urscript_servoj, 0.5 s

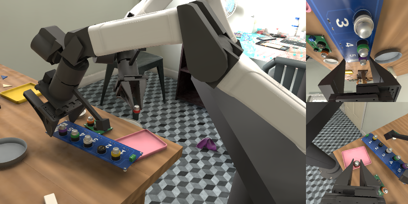R joints 20 36 101 36 44 100, 399 -14 879, -16 70 -69, 97 22 1, 19. L joints 27 63 45 41 85 -5, 584 18 830, 42 -31 -85, 56 83 -3, 69. Camera 427 623 1212, -10 -89 -45, -99 7 8
servoj([0.3516, 0.6233, 1.7572, 0.6240, 0.7744, 1.7537]) # right
rq_move(191) # right
servoj([0.4763, 1.0972, 0.7896, 0.7115, 1.4852, -0.0921]) # left
rq_move(21) # left

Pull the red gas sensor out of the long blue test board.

servoj([0.4129, 0.6802, 1.8471, 0.4087, 0.8004, 1.8350]) # right
rq_move(225) # right
servoj([0.4648, 1.1644, 0.7952, 0.6573, 1.4375, -0.1957]) # left
rq_move(55) # left
